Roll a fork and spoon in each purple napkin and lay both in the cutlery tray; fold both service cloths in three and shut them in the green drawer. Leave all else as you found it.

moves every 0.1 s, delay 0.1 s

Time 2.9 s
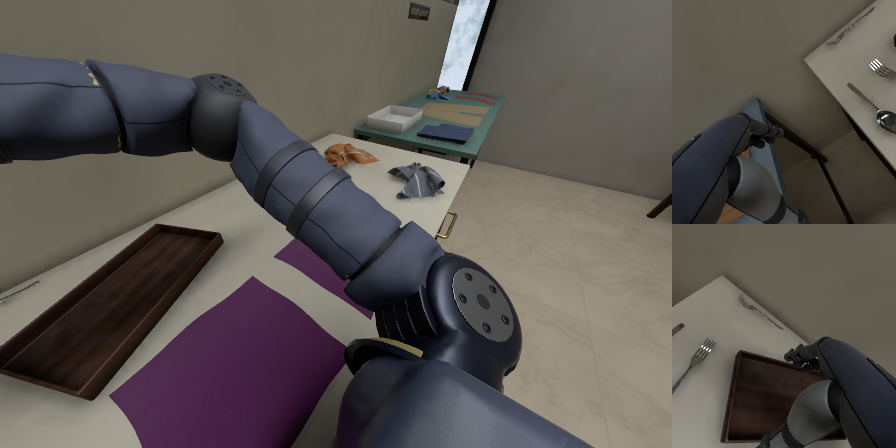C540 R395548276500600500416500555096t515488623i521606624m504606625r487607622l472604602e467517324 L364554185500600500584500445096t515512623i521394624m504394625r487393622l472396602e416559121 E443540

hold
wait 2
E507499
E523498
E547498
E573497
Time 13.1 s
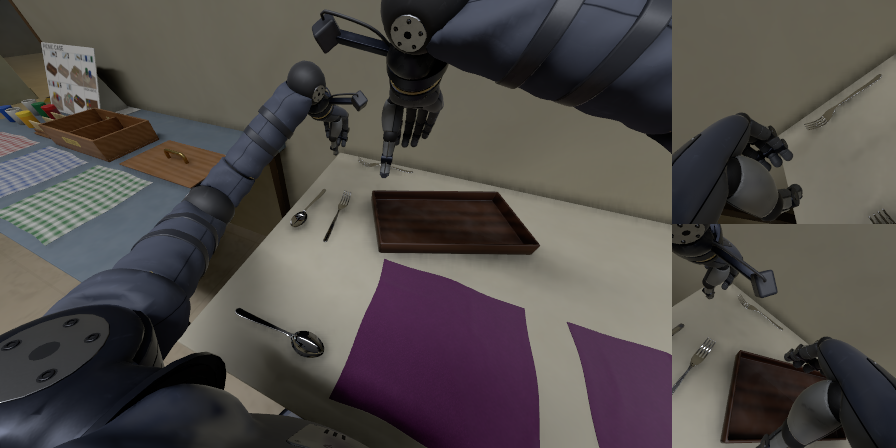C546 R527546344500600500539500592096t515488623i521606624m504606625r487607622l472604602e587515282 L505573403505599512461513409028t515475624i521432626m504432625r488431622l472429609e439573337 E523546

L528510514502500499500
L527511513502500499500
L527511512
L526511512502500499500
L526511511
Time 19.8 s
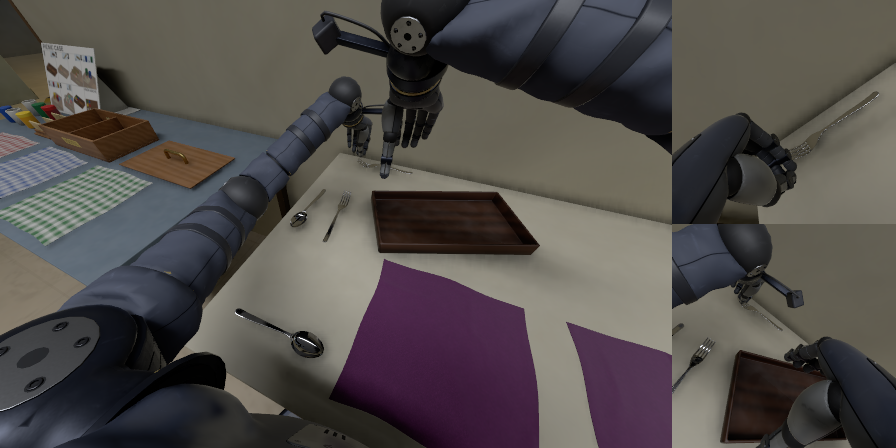C546 R527547344500600500539500592096t515488623i521606624m504606625r487607622l472604602e587515282 L521582413503600507461508408000t515458623i521447625m504449625r488447622l473447610e455569339 E523546

L500500500t500511503i500486503m501505494r500503497l500501499
Lt500524504i499470503m502512475r502514483l505509493
Lt500543501i497457499m502509459r503517462l509518475
Lt501537499i496468498m501501463r502507455l506514460
Lt501528496i496479496r500499468l501503461
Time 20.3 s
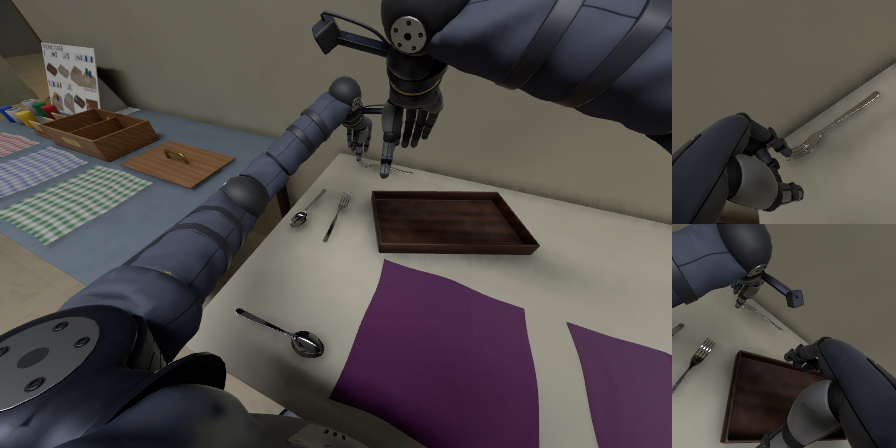C546 R527547344500600500539500592096t515488623i521606624m504606625r487607622l472604602e587515282 L521582414503600507461508408029t515483628i520417628m506462598r490462601l479458599e455569339 E523546

Lt500515496i497490497l498496478
Lm500499496l499497492
Lm500499497r500500498l500499498
hold
Lm500499499l500500499
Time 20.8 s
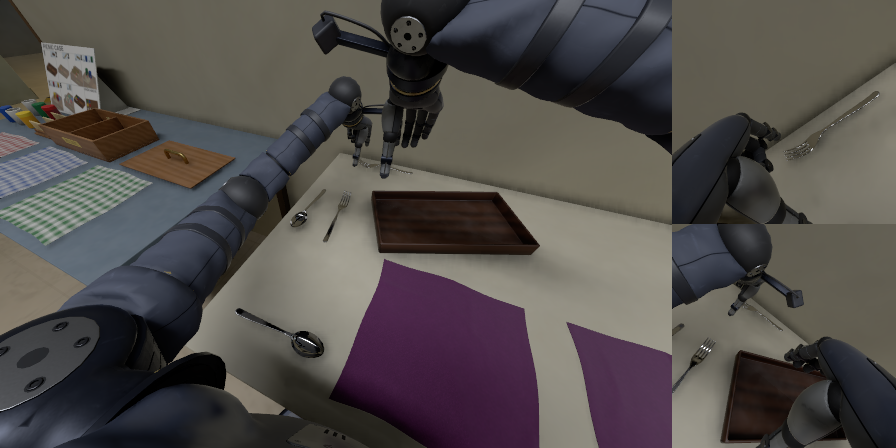C546 R527547344500600500539500592096t515488623i521606624m504606625r487607622l472604602e587515282 L521582414503600507461508408071t515512623i515396624m506457575r490461568l479461560e455569339 E523546

Lr500499499
L501500500t500492502i500503501r500499498
L505501501t500484501i500512501
L509502502t500484498i500512501
L510503503501500500500t500488494i500511496
L510504504t500489487i500510488
L510504503t501490486i501512483
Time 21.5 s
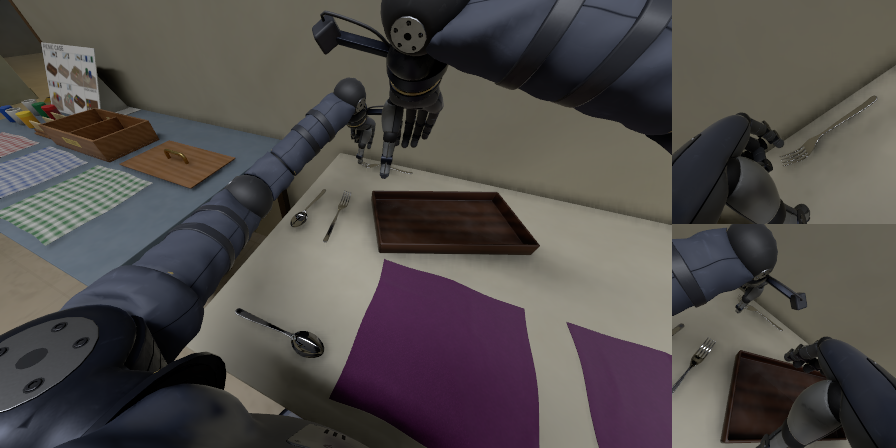C546 R527547344500600500539500592096t515488623i521606624m504606625r487607622l472604602e587515282 L524583415503600508461508408046t515494621i515410625m506456574r490460566l479461560e458568339 E523546

L509503503501500499500t501488489i501510487
L509503503t501488494i501510493
L509504503t501492498i501510499
L509503503t500497499i500505500
L508503503501500500500t501495500i501505500
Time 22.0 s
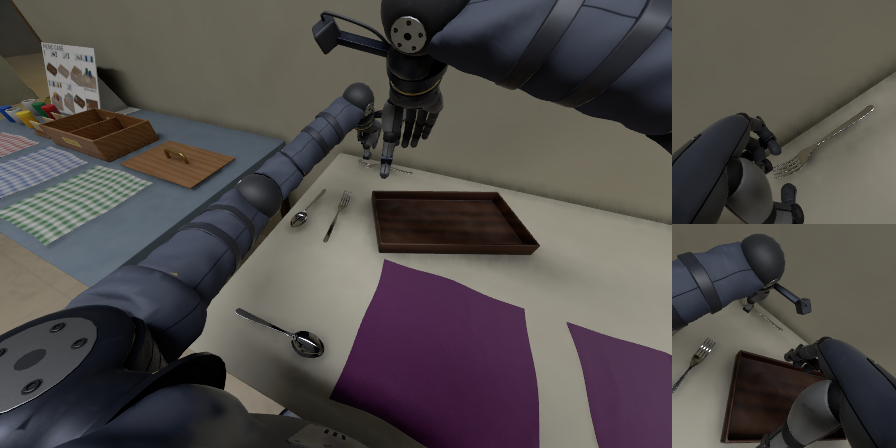C546 R527547344500600500539500592096t515488623i521606624m504606625r487607622l472604602e587515282 L530585416504600508461509408019t517477607i517429608m506456574r490460566l479461560e463567339 E523546

L507503503t499503500i500502499
L506503502t500500499i501505498m500500498r500499498l500500498
L506504502t500498500i500502500m501500500r500499500l500499500
L507504502m500500501l500500501
L506503502t500501500m500500501r500500501
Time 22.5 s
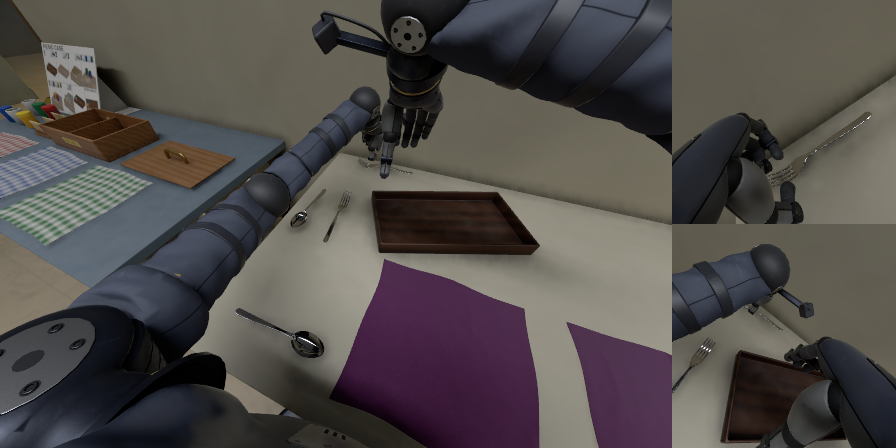C546 R527547344500600500539500592096t515488623i521606624m504606625r487607622l472604602e587515282 L534588418504600509461510408014t517475606i518434607m506456573r490460565l479461558e467567338 E523546

L506503502t500498499i500504499m500500499r500500499l500500499
L506504502t500500499i500501500m500500501r500501500l501500500
L505504502t500497499i500503499m500500499r500500499l501500499
L504503502t501499501i500498501m500500501r500500501l500500501
L505503502
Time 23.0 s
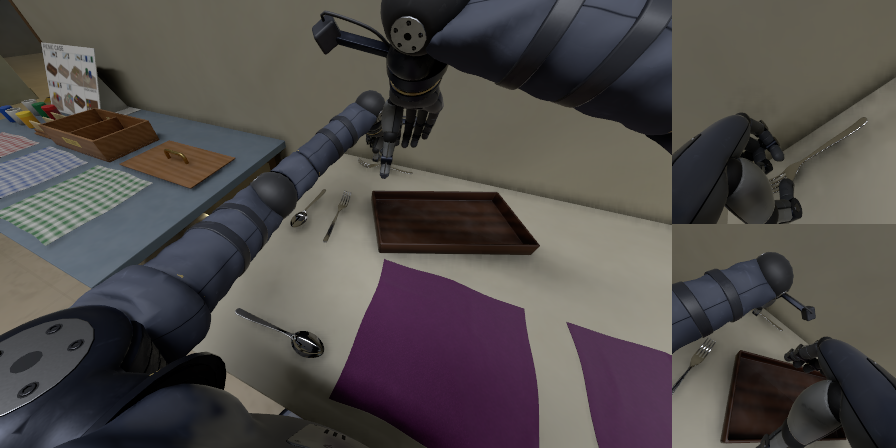C546 R527547344500600500539500592096t515488623i521606624m504606625r487607622l472604602e587515282 L537590419504600509461510408011t517473605i518436607m506457574r490460566l479461559e471566338 E523546

L505503502
L504504501
L504504501
L503504501
L502501501
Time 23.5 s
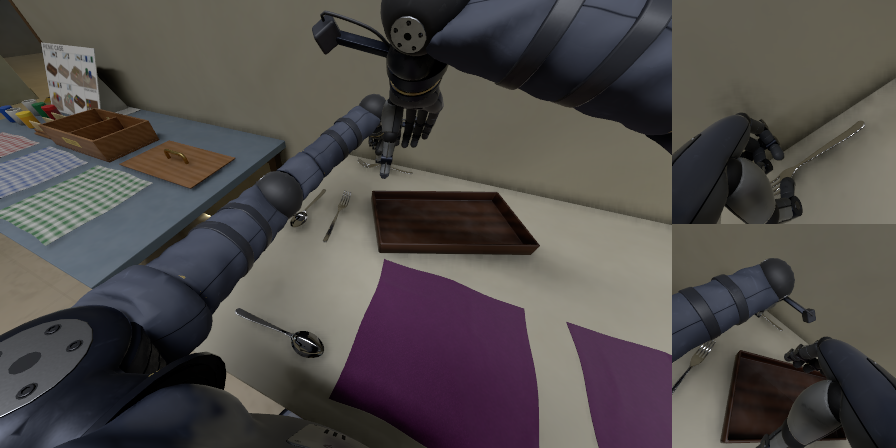C546 R527547344500600500539500592096t515488623i521606624m504606625r487607622l472604602e587515282 L539592420504600509461510408011t518472607i518434608m506457574r490460566l478461560e474565337 E523546

hold
L500500500
hold
L500501500
L501506503501500499500
L502511505
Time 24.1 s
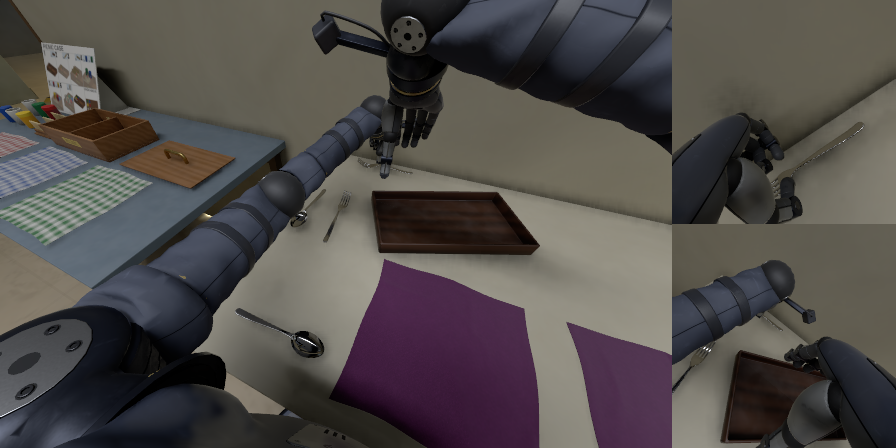C546 R527547344500600500539500592096t515488623i521606624m504606625r487607622l472604602e587515282 L540592421504599509461510408011t518472607i518434608m506457574r490460566l478461560e475564337 E523546

L502513506501499500500
L503512506502499500500
L503511504502499499500
L501510503502499499500
L500509502
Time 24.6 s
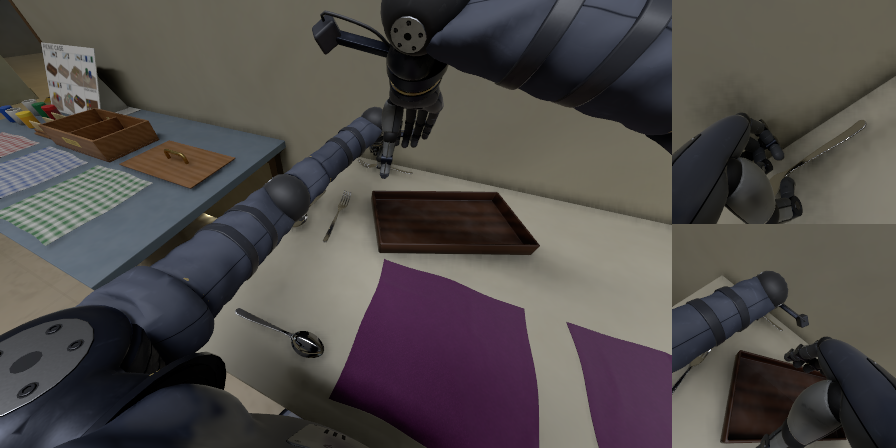C546 R527547344500600500539500592096t515488623i521606624m504606625r487607622l472604602e587515282 L541599424505599512462513408011t518472607i518434608m506457574r490460566l478461560e477566336 E523546

L500508501
L501507501
L501506501
L500505500
L500505500
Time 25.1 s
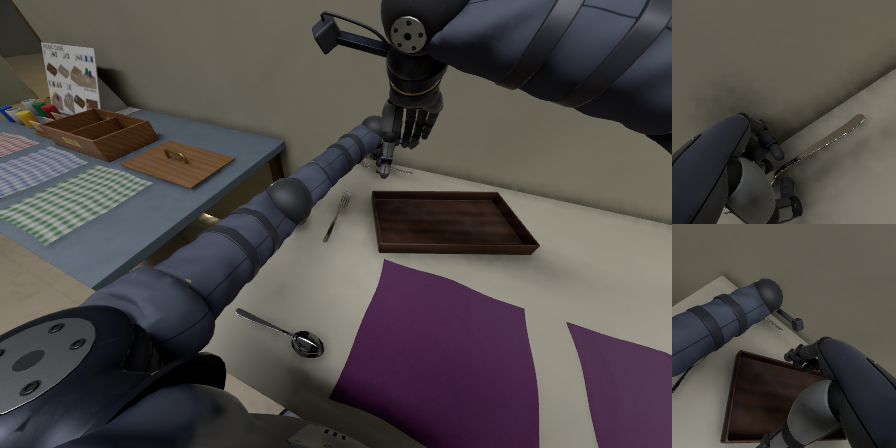C546 R527547344500600500539500592096t515488623i521606624m504606625r487607622l472604602e587515282 L541603425505599513463514408011t518472607i518434608m506457574r490460566l478461560e478567335 E523546

hold
L500500500
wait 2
Lt500495500i501505500
hold
Li500505500
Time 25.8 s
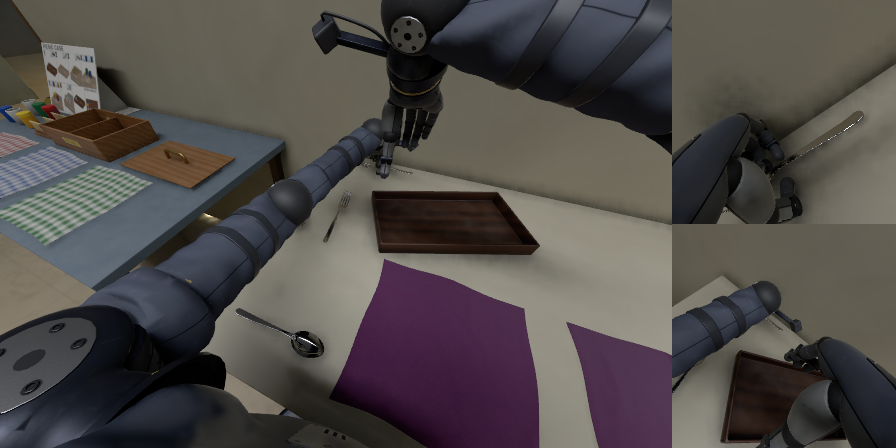C546 R527547344500600500539500592096t515488623i521606624m504606625r487607622l472604602e587515282 L541605425505599513463514408009t518471607i518435608m506457574r490460566l478461560e478568335 E523546

Lt500498500i500505500
Li500505500
Lt500498500i501506500
Lt500497500i501506500
Li501505499
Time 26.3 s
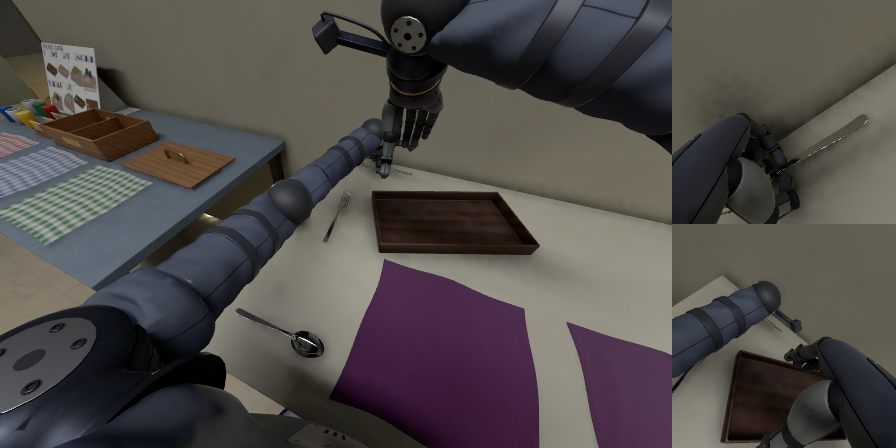C546 R527547344500600500539500592096t515488623i521606624m504606625r487607622l472604602e587515282 L541605425505599513463514408000t518466607i519444608m506457574r490460566l478461560e478568335 E523546

Lt500501499i500501499
Lt500498497i500503497m500500498r500500498l501500498
Lt501494496i501506496m500500497r500500497l501500497
Lt501492496i501507496m500500497r500500497
Li501507497m500500497r500500497l501500497
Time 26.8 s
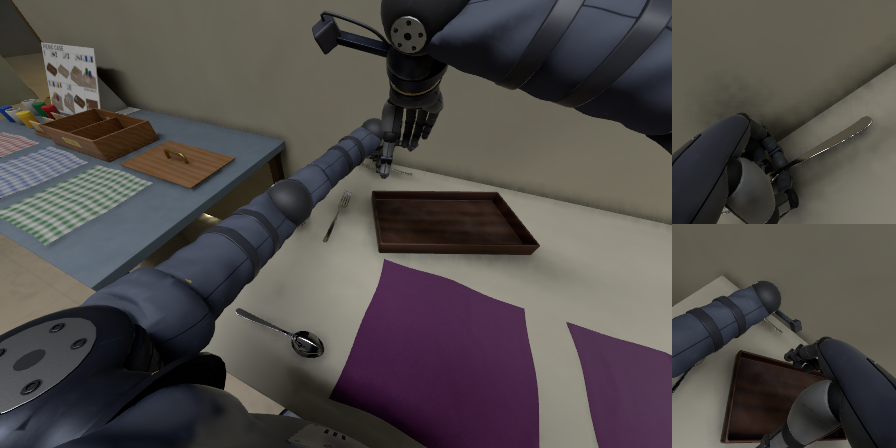C546 R527547344500600500539500592096t515488623i521606624m504606625r487607622l472604602e587515282 L541605425505599513463514408000t518465605i519447607m506456573r490460565l479461558e478568335 E523546

Lm500500497r500500497
Lt501493498m500500497r500500497l500500498
Lt500494498i501506497m500500497r500500497l500500498
Lt500493498m500500497l500500498
Lm500500497r500499497l500499498
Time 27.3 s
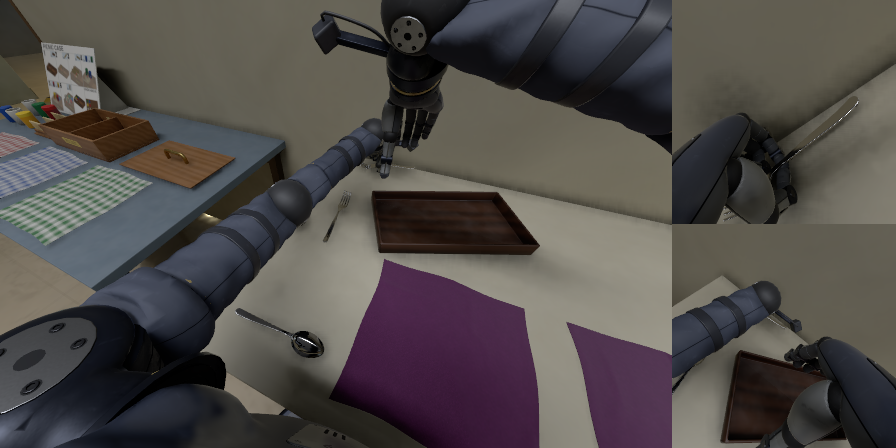C546 R527547344500600500539500592096t515488623i521606624m504606625r487607622l472604602e587515282 L541605425505599513463514408000t518461605i519450607m507456568r490460560l479461555e478568335 E523546

Lt501493497m500500497l500499498
Lt501494497i501505496m500500499l500500499
Lt500500499i499497498m500500503r500501502l500500502
Lt499508500i497488500m500501507r500501504l500501504
Lt499512502i496484501m500500509r499500508l500501507
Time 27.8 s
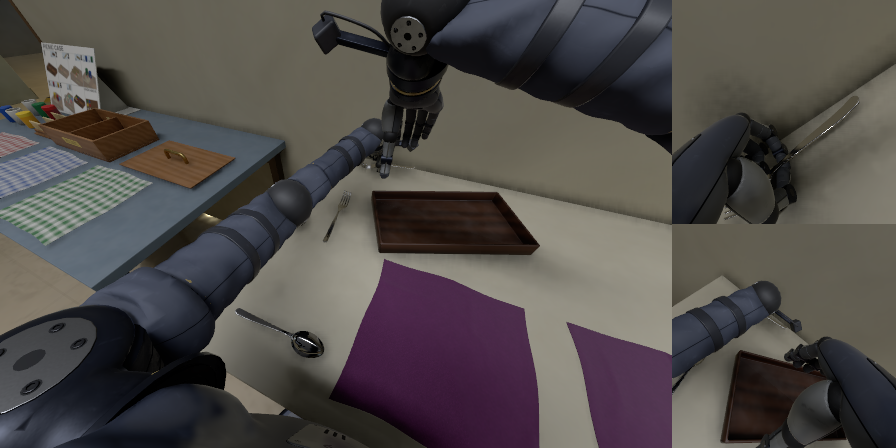C546 R527547344500600500539500592096t515488623i521606624m504606625r487607622l472604602e587515282 L541605425505599513463514408000t518460605i521449607m507456566r491459558l479460553e478568335 E523546

Lt500511503r499499505
Lt500506501m500500502r500499503
Lm499500501r500500502
hold
L500498500
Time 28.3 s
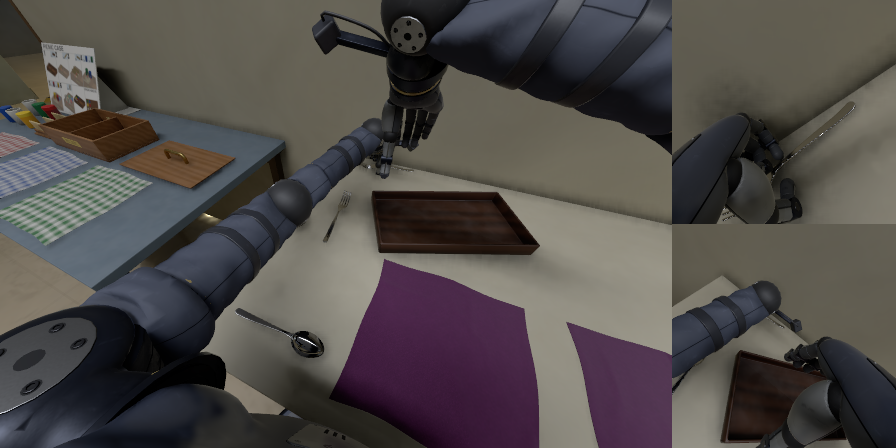C546 R527547344500600500539500592096t515488623i521606624m504606625r487607622l472604602e587515282 L541605425505599513463514408012t517473607i517433608m506457574r490459565l478461560e478568335 E523546

L500494500
L500489499
L500486498
L499487498499500500500
L498489496497500501500
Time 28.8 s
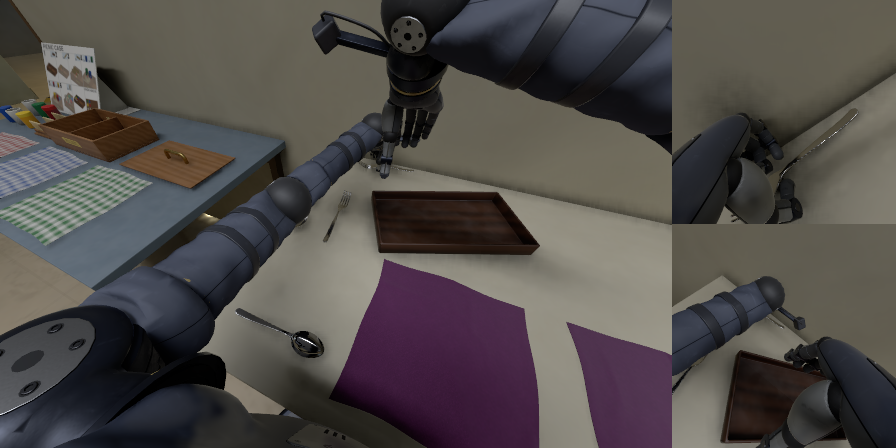C546 R527547344500600500539500592096t515488623i521606624m504606625r487607622l472604602e587515282 L542600424505599513463514408013t517473607i517433608m506457574r490460566l478461560e478567335 E523546

L497490492496500502500
L496490488496500502500
L494491485496500502500
L493493482496500501500
L494495484496500501500
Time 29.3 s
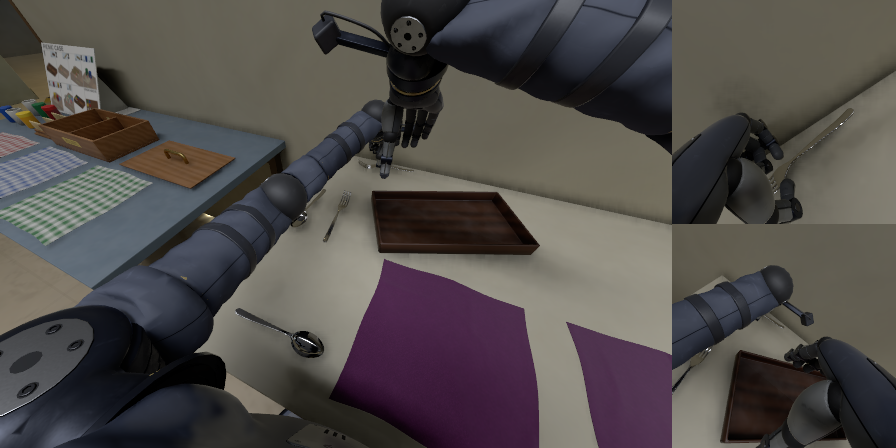C546 R527547344500600500539500592096t515488623i521606624m504606625r487607622l472604602e587515282 L539595419502600507463507408013t517473607i517433608m506457574r490460566l478461560e475566336 E523546

L497498492
hold
L500500500
hold
Li500499501
Lt501505507i499492509m500498507
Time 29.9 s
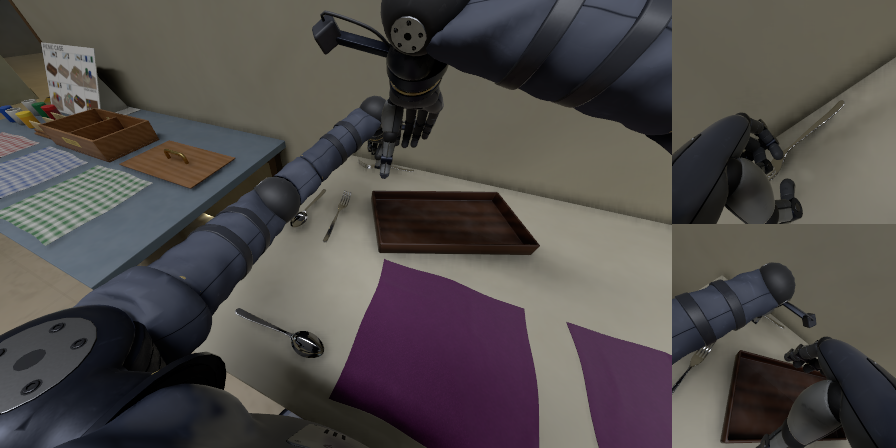C546 R527547344500600500539500592096t515488623i521606624m504606625r487607622l472604602e587515282 L538594415501600503463504407013t517473607i517433608m506457574r490460566l478461560e472568337 E523546

Lt501518516i500480516m499489531
Lt501528517i503469514m499460547
Lt497532508i504471505m500447539
Lt498520501i505487501m500452518
Lt498510498i505495499m502473502
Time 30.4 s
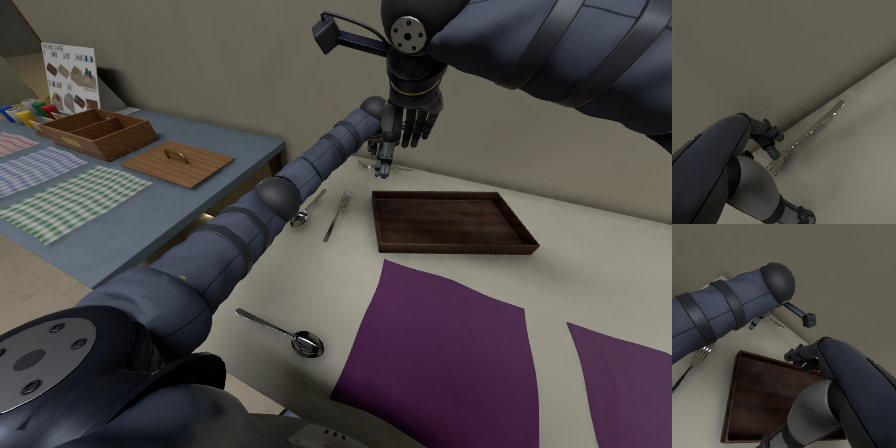C546 R527547344500600500539500592096t515488623i521606624m504606625r487607622l472604602e587515282 L538594415501600503463504407086t517506625i520397625m505412625r490460566l478461560e472568337 E523546

Lt499504499i503498500m501488499
hold
hold
hold
Lt500493501i500510501m500508500
Lt500488501i500515501m500512500
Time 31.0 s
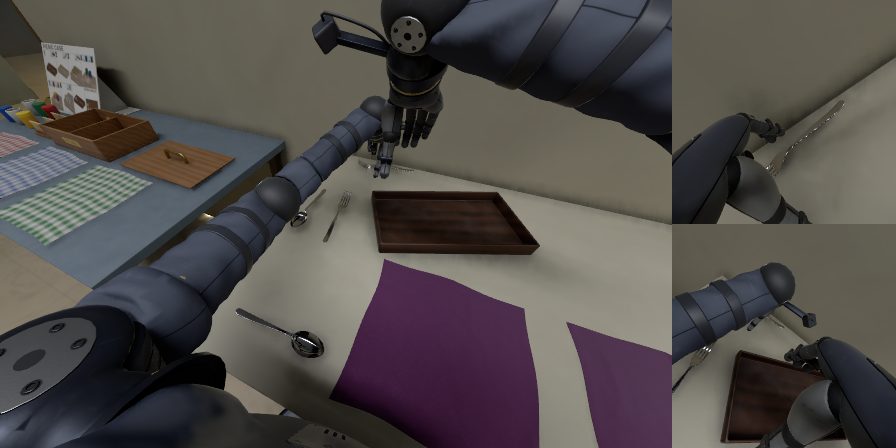C546 R527547344500600500539500592096t515488623i521606624m504606625r487607622l472604602e587515282 L538594415501600503463504407096t515512623i523394624m506394625r490460566l478461560e472568337 E523546

Lt500485501i500513500m500512500
Lt500487500i500511500m500512500
Lt500487500i500512500m500512500
Lt500487500i500513500m500512500
Lt500488500i500512500m500512500
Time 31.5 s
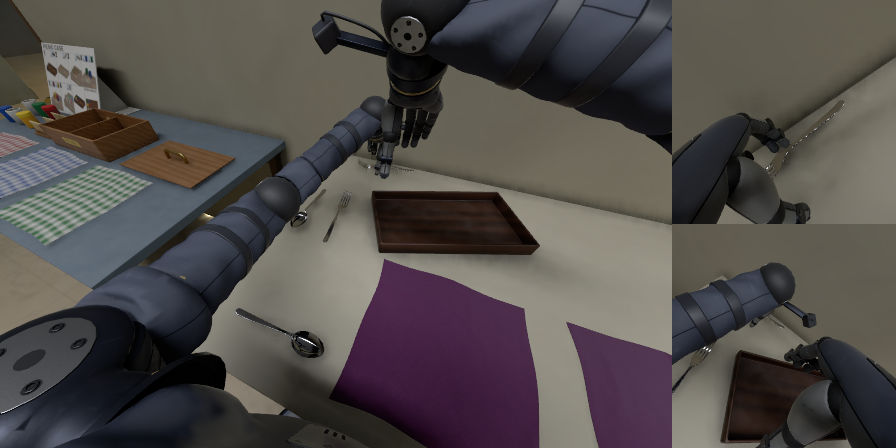C546 R527547344500600500539500592096t515488623i521606624m504606625r487607622l472604602e587515282 L538594415501600503463504407063t515493624i523415625m506413625r490460566l478461560e472568337 E523546

Lt500490500i500512500m500512500
Lt500491500i500512500m500512500
Lt500491500i500505500m500511500
Lt500492500i500504500m500505500
Lt500497500m500504500
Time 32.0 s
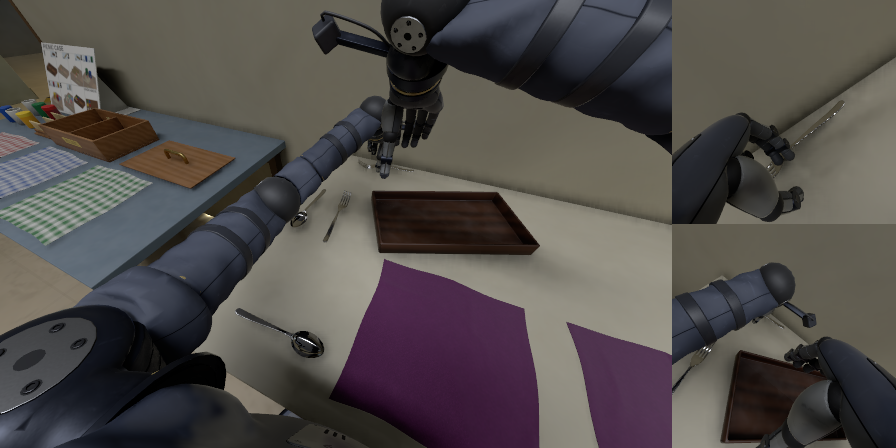C546 R527547344500600500539500592096t515488623i521606624m504606625r487607622l472604602e587515282 L538594415501600503463504407028t515476624i523434625m506432625r490460566l478461560e472568337 E523546

Lt500501500i500501500m500501500
Lt500496499i500503499m500504499r500500499l501500499
Lt500498500i500501500m500501500l501500500
Lt500496499i500502499m500501499
Lt500492498i500504499m500503499r500500497l500499498
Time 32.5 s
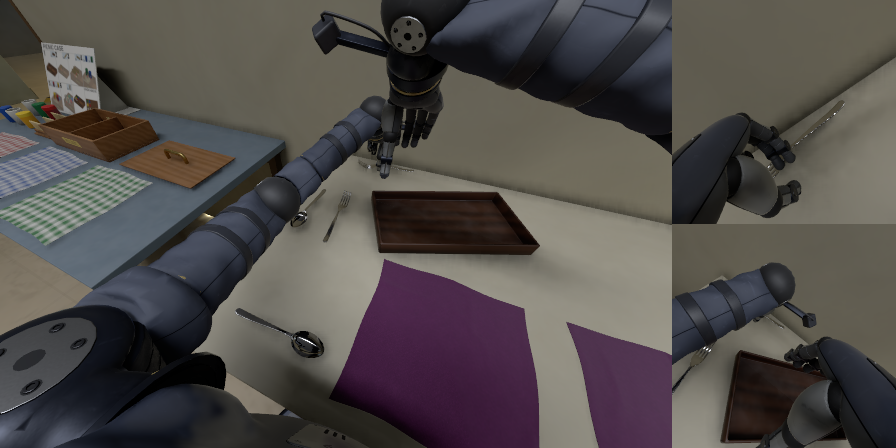C546 R527547344500600500539500592096t515488623i521606624m504606625r487607622l472604602e587515282 L538594415501600503463504407019t515471624i523436625m506436625r490460566l479461559e472568337 E523546

Lt499500500i500499500m500499500r500500501l500500501
Lr500500501l500500501
Lt500504501
Lm500499501
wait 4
L501500501
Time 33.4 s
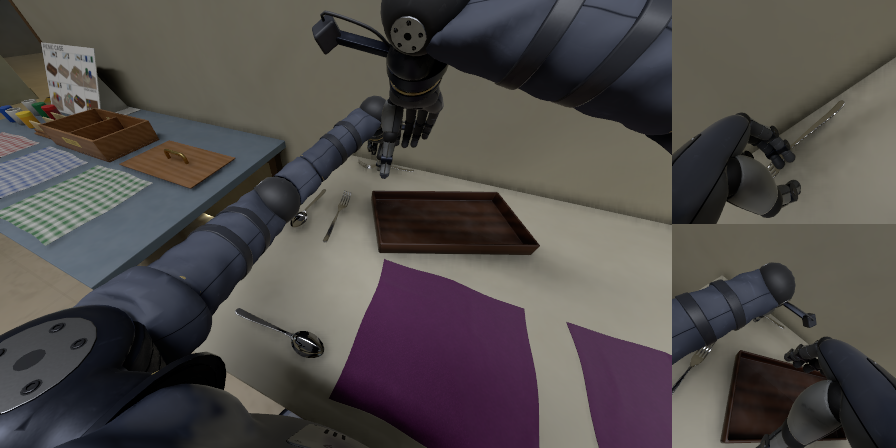C546 R527547344500600500539500592096t515488623i521606624m504606625r487607622l472604602e587515282 L538594415501600503463504407020t515470624i523436625m506435626r490460566l479461560e472568337 E523546

L502500503
L502500504
L502500506
L503500507
L504500508
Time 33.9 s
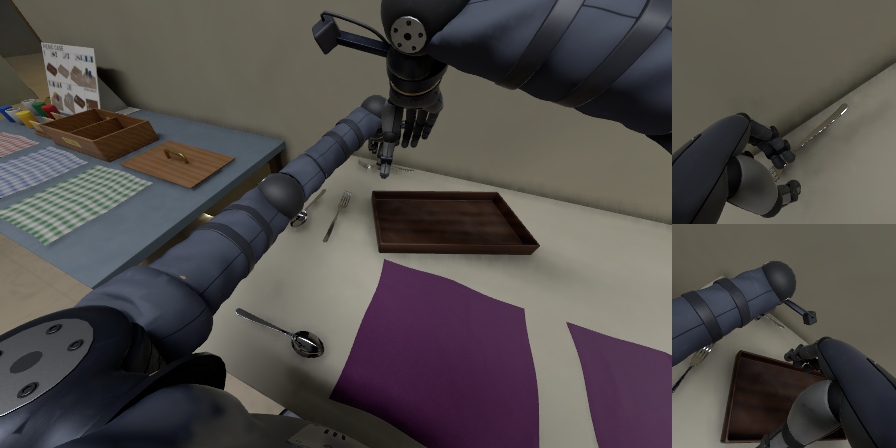C546 R527547344500600500539500592096t515488623i521606624m504606625r487607622l472604602e587515282 L539594417501600503463503407020t515470624i523436625m506435626r490460566l479461560e474566337 E523546

L504500509
L504501507
hold
hold
hold
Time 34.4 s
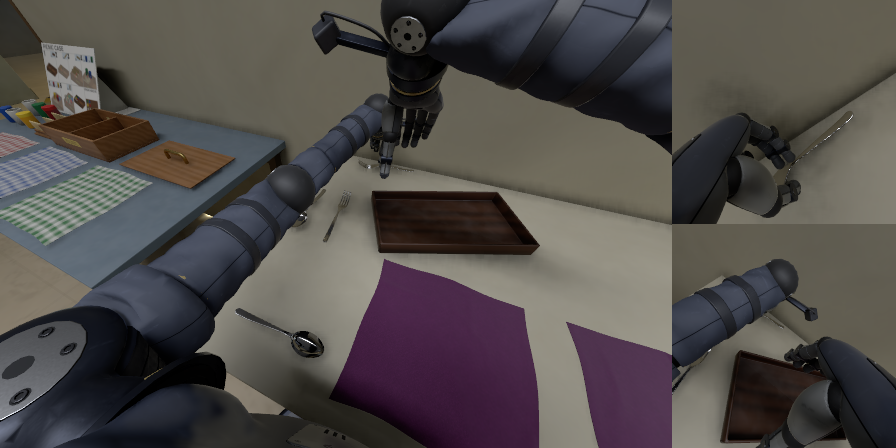C546 R527547344500600500539500592096t515488623i521606624m504606625r487607622l472604602e587515282 L540594420501600503462503407020t515470624i523436625m506435626r490460566l479461560e480561336 E523546

L501502504500497500500
L503503508499494500500
L504503508499494500500
L503503505500495501500
L500502501500496501500
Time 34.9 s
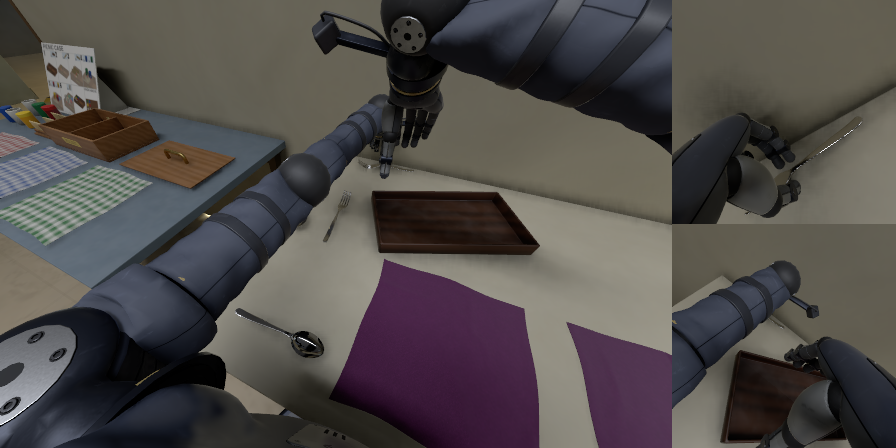C546 R527547344500600500539500592096t515488623i521606624m504606625r487607622l472604602e587515282 L541596423501600502470502405020t515470624i523436625m506435626r490460566l479461560e487554333 E523546

L499501500
hold
hold
hold
hold
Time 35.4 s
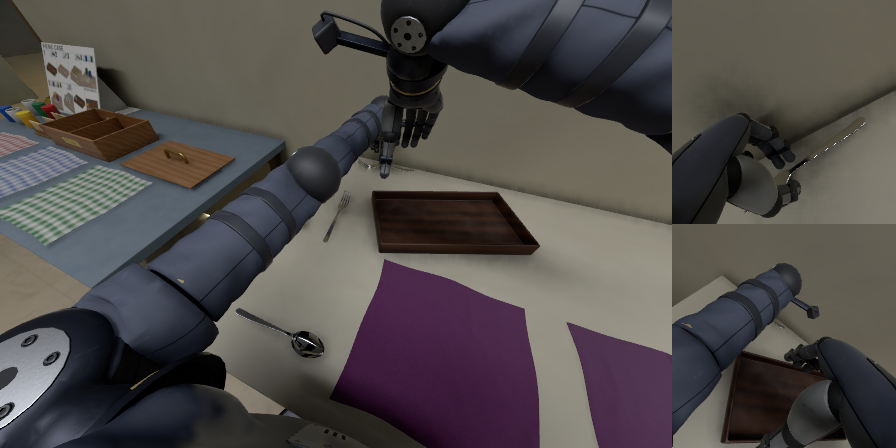C546 R527547344500600500539500592096t515488623i521606624m504606625r487607622l472604602e587515282 L541596423501600502472502404020t515470624i523436625m506435626r490460566l479461560e492549331 E523546

Lt500497501i500503501m500505500
Lt500496501
Lt500495500i500505500m500506500
Lt500494500i500507500m500506500
Lt500494500i500506500m500506500
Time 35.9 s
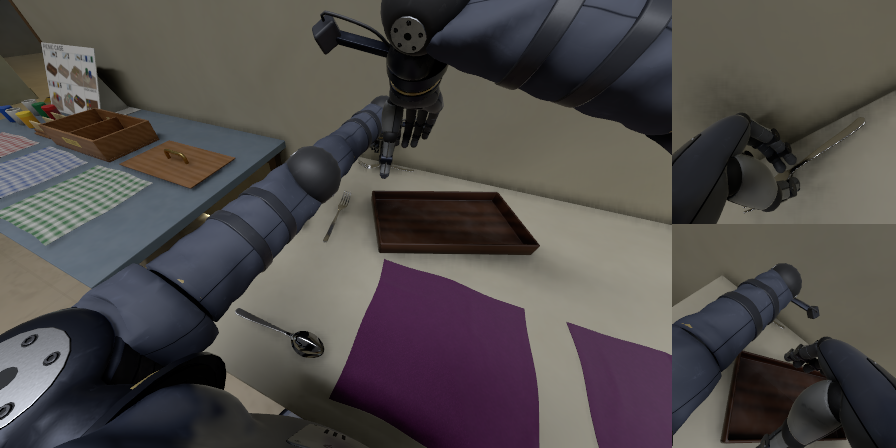C546 R527547344500600500539500592096t515488623i521606624m504606625r487607622l472604602e587515282 L541596423501600502472502404010t515466625i523440626m506441626r490460566l479461560e492549331 E523546

Lt500495500i500506500m500506500
Lt500494499i500506499m500505499
Lt500496499i500503499m500502499
Lt500493497i499504498m500503498r500500498l500500498
Lt501489496i499505498m500505498r500500497l501500497
Lt501493498i499504499m500503499r500500497
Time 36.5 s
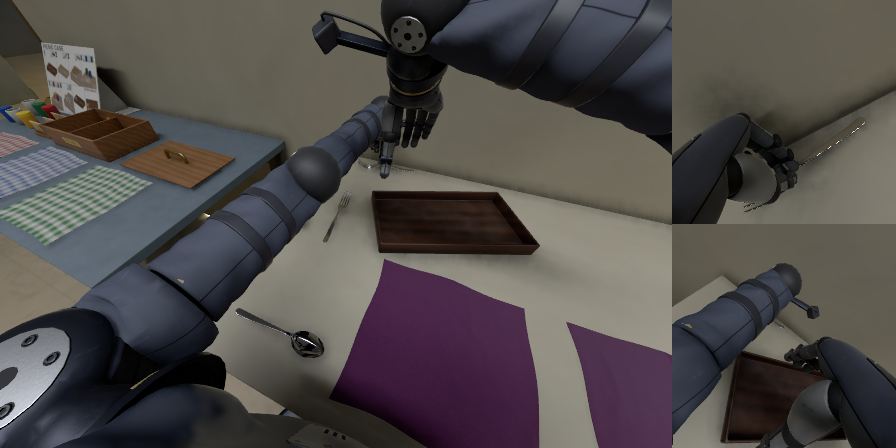C546 R527547344500600500539500592096t515488623i521606624m504606625r487607622l472604602e587515282 L541596423501600502472502404000t515458624i524448625m506448625r490460566l479461559e492549331 E523546

Lt500498500i500502500m500501500r500500497l501499497
Lr500500497
Le498503501
L501499501502500499500t500501500i500498500m500497500r500499500l501500500e488515507
L500498500503500499500t500508500i501490501m500491500r500500502l500501502e477525511
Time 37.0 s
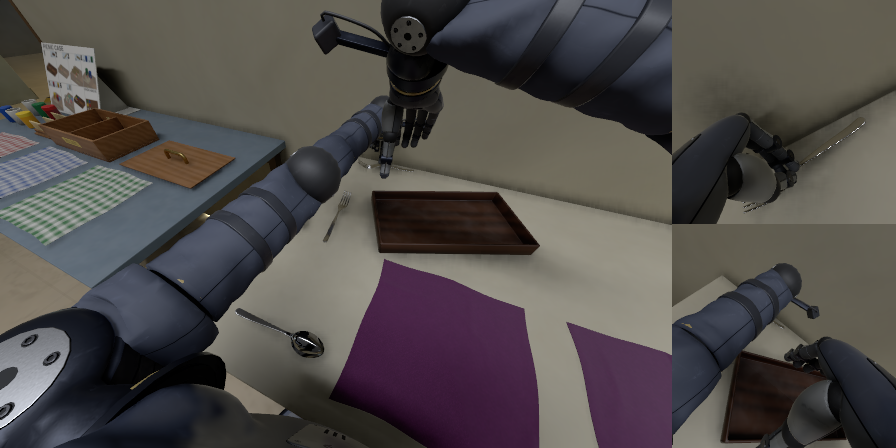C546 R527547344500600500539500592096t515488623i521606624m504606625r487607622l472604602e587515282 L541596423501600502472502404000t515458624i524449625m506449625r490460561l479460555e492549331 E523546

L498500499503500499500t500513500i502486501m500487500l500502503
L500500499503501499500t500512500i500489500m500489500r500500502
L501500499503501499500r500500502l500500502
L501500499503501499500r500500502
L500501501502500499500r500500502
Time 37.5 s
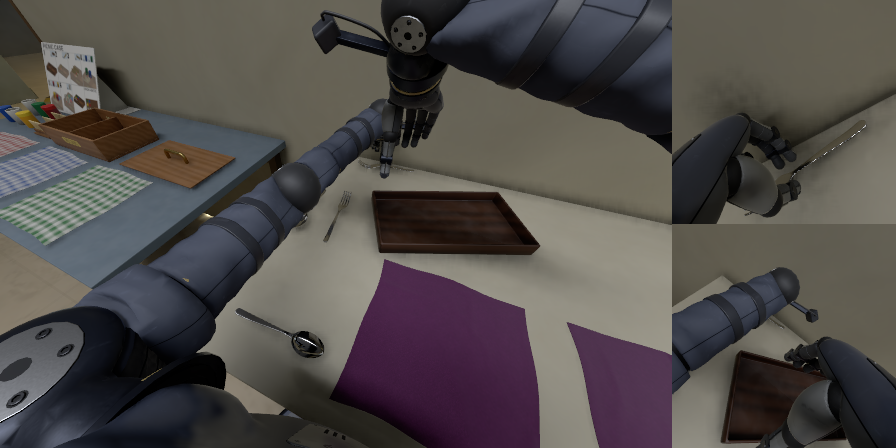C546 R527547344500600500539500592096t515488623i521606624m504606625r487607622l472604602e587515282 L542595424503600508471509405021t515471624i524435626m506435625r490460564l479462558e482560335 E523546

L500502502l500500501
L501503502
L502503502
L501503502
L500504501
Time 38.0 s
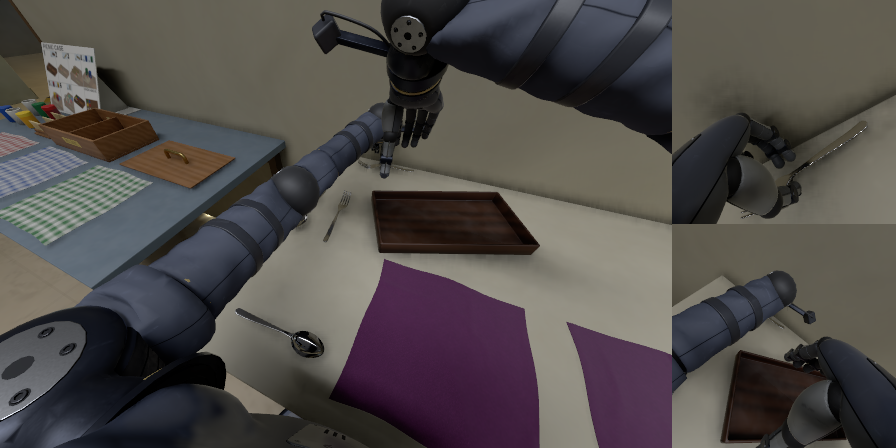C546 R527547344500600500539500592096t515488623i521606624m504606625r487607622l472604602e587515282 L542597425503599510471511405022t515472624i524435626m506435625r490460566l479461560e482560335 E523546

L500504501
L500505500
L500505500
L500505500
L500503500
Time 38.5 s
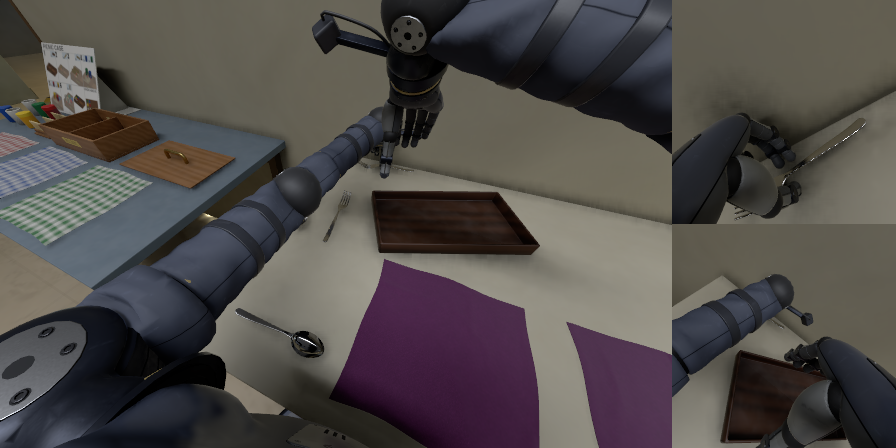C546 R527547344500600500539500592096t515488623i521606624m504606625r487607622l472604602e587515282 L542599425503599510471511405022t515472624i524435626m506435625r490460566l479461560e483561334 E523546

hold
hold
L499501498499500501500
L499501495497501501500
L498501495497501501500
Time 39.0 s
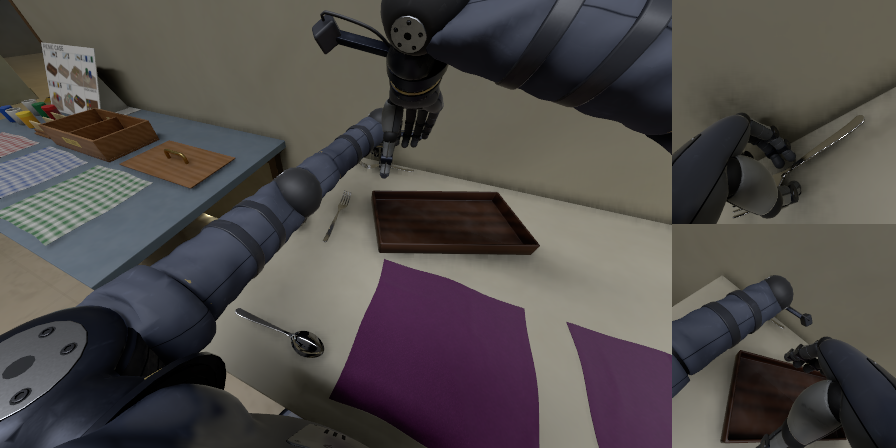C546 R527547344500600500539500592096t515488623i521606624m504606625r487607622l472604602e587515282 L542600424503600509471509405021t515471624i524435626m506435625r490460566l479461560e483561334 E523546

L498501495497500501500
L498501495497500501500t500501501
L499501494497501501500
L498501494496501501500t499502501
L498502495497501501500
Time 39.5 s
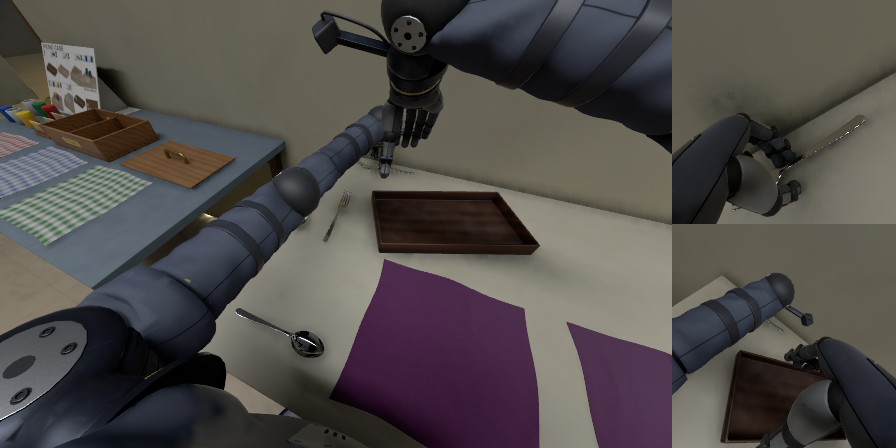C546 R527547344500600500539500592096t515488623i521606624m504606625r487607622l472604602e587515283 L541600421501600503470503405021t515470624i524435626m506434625r490460566l479461560e482561335 E523546

L499501497498500501500
Lt500503500
hold
hold
Lt500496500i500505500m500504500
Lt500495500i500506500
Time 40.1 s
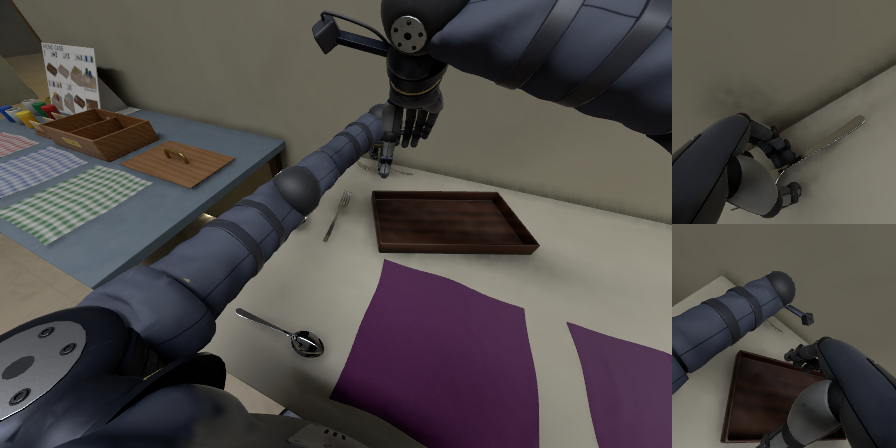C546 R527547344500600500539500592096t515488623i521606624m504606625r487607622l472604602e587515283 L540600420500600500470500405023t515473624i524435626m506434625r490460566l479461560e483561335 E523546

Lt500494500i499506500m500505500
Lt500495500i499507500m500505500
Lt500495500i500507500m500505500
Lt500495500i500507499m500505500
Lt500495500i500506499m500505500
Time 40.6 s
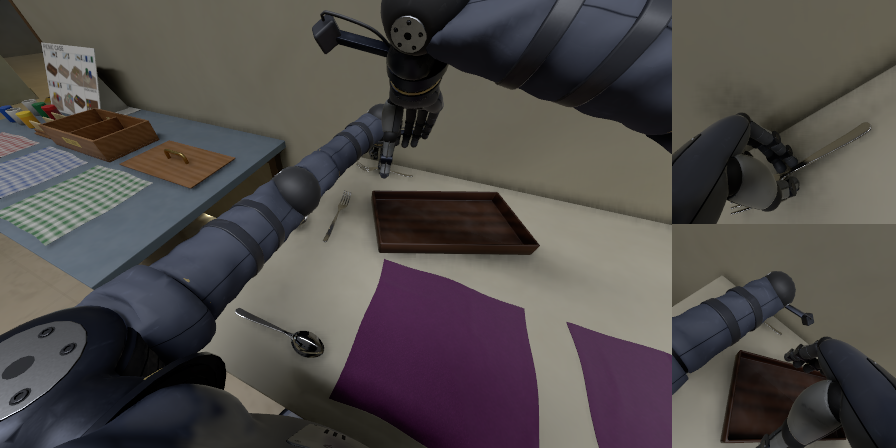C546 R527547344500600500539500592096t515488623i521606624m504606625r487607622l472604602e587515283 L541600420500600500470500405007t515465625i524443626m506442625r490460566l479461560e483561335 E523546

Lt500500499i500502499m500505500
Lt501495498i499504499m500501499
Lt501491497i498505498m500502498r500500498l500499498
Lt502485495i498506497m499503497r500500497l501500497
Lt502487496m499505498l501499497
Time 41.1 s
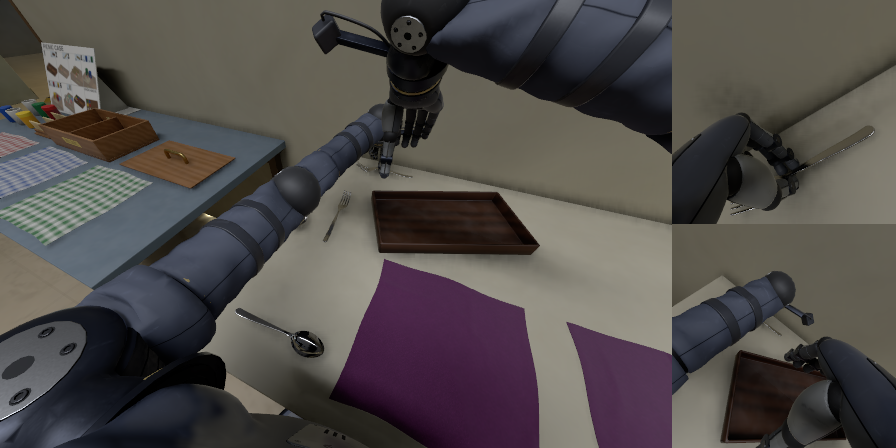C546 R527547344500600500539500592096t515488623i521606624m504606625r487607622l472604602e587515283 L541600420500600500470500405004t515464624i524446626m507444625r490460565l478461559e483561335 E523546

Lr500500497l501499497
Li499507498m500505498r500500497
Lt501493498r500500497l500500498
Lr500500497l500500498
Lt500505502i500498501m500497502r500500506l500501505
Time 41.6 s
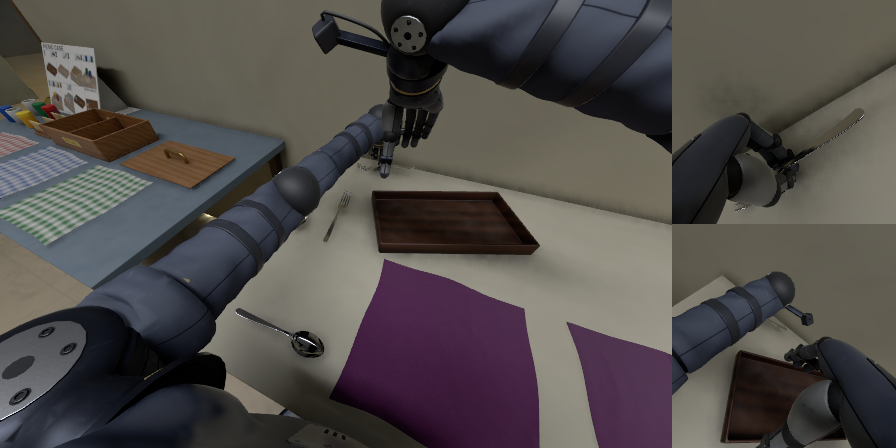C546 R527547344500600500539500592096t515488623i521606624m504606625r487607622l472604602e587515282 L540601420500600500470500405000t515457623i524449625m506448624r490460560l479460555e483561334 E523546

Lt500501500i499500500m500499501r500500506l500501505
Lt501495498i499503499m500502499r499499502l500500502
Lt501490497i499505498m500505498r500500497l501500497
L500498500r500500497
L499495499r500500497l501499498
